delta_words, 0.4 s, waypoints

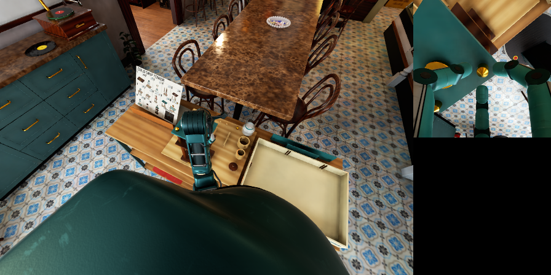R -18 559 343, 1 100 9, -17 9 -98, 33, tips 0 -25 152, 22 12 152, -21 12 152. Base. Head 38 59. Camera 934, 0 85 52, 100 0 0

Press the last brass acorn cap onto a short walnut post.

R right 80 up 25 near 4 tipaway 5 cw 13 close 4t500500500i499499500m500500500 B499500499
